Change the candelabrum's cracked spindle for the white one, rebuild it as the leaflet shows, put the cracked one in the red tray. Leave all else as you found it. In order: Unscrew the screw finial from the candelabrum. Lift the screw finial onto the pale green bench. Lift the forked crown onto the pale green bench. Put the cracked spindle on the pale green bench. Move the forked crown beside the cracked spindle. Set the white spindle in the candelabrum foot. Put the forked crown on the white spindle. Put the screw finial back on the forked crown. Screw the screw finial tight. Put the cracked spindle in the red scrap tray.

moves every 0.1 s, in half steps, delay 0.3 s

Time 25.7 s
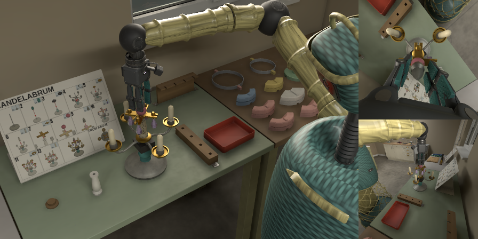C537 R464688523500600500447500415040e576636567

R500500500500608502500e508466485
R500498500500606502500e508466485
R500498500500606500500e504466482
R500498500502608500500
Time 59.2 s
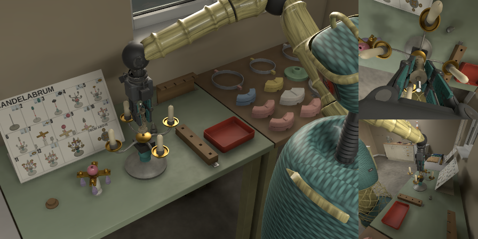C537 R464702523500600500585500553026e576612552

R500428498e512476485
R500428500e509478487
R498436498500504500500e507480487
R497458490500518500500e500478480
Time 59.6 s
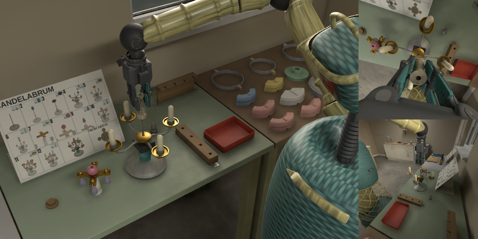C537 R464686523500600500585500553026e579607550

R492482479500534500500e493476473
R486512458500548500500e479476466
R482540440502558500500e466476456
R477566425502560500500e455480449
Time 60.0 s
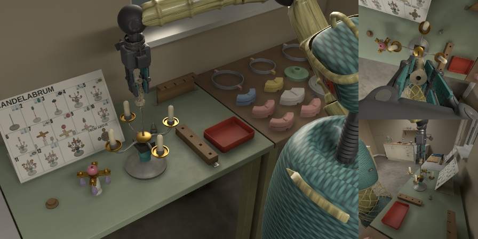C537 R464673522500600500587500549026e581602546

R476580419500560500500e447484447
R476590419500562500500e439488442
R476594421500562502500e438492440
R478596421500556502500e436498439
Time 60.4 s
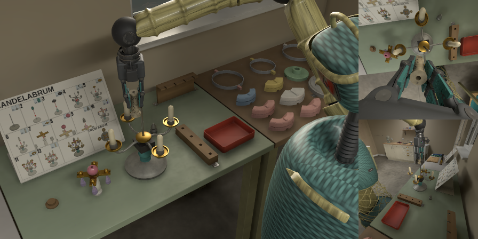C537 R460681510500600501599500511026e574597537

R479596426500546502500e433506441
R479600430500530502500e431518447
R478604434500514502500e430530457
R484606442500504500500e433538465
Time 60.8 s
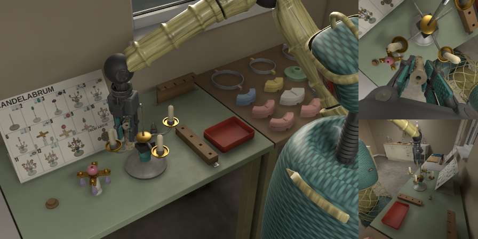C537 R454701493500600500594500467026e560596524

R487604450e437542470
R491594467e448542481
R495580485e461536490
R500560496e474528497
